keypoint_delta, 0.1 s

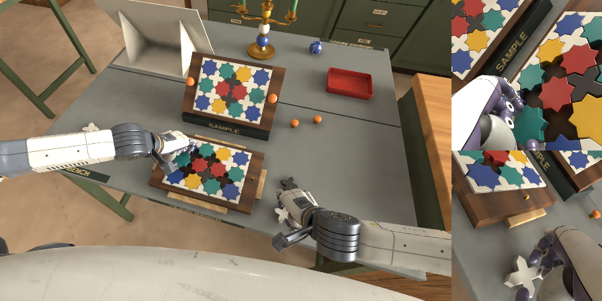R 164 623 187, -1 100 0, -25 0 97, 21, tips 17 22 106, 17 72 107, 6 43 74, -10 40 66, -21 39 59. L -137 601 352, 0 100 0, -65 0 -76, 26, tips 17 -19 107, 16 -74 108, 6 -45 63, -10 -43 56, -22 -42 51. Head 8 57. Camera 631, 0 84 54, 100 0 0

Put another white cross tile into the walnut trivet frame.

R500506500502499496500499505t500500500i499500500m500500500r500500500l500500500 L500505500510500512490500489t501482494i503518493m500501501r500500500l500500500
